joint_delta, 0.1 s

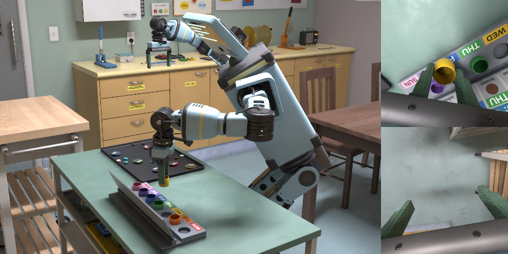R joints 155 49 -97 83 -70 111 -94, 524 -342 335, 1 0 -100, 76 65 1, 110. L joints 104 93 -71 104 91 -90 0, 397 560 96, 1 0 -100, 18 98 0, 35. Torso joints 339. Base. Camera 223 1935 702, 6 -95 -29, -100 -6 0

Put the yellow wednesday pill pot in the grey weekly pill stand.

L483519504417502512399495 B500500500
